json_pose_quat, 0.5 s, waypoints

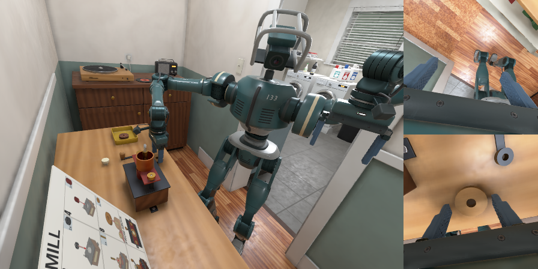R 424 -287 26, -1 -1 -100, -41 -91 1, 71. L 357 312 316, 0 0 -100, 0 -100 0, 110. Base. Camera 913 220 529, -76 -45 -47, -56 82 13
{"right": {"position": [0.424, -0.287, 0.026], "rotation": [0.004, 0.977, -0.212, -0.002], "gripper": 0.071}, "left": {"position": [0.357, 0.312, 0.316], "rotation": [0.000, -1.000, 0.000, 0.000], "gripper": 0.110}, "base": [0.000, 0.000, 0.000]}

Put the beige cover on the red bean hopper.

{"right": {"position": [0.423, -0.288, 0.014], "rotation": [0.006, 0.977, -0.212, -0.003], "gripper": 0.019}}
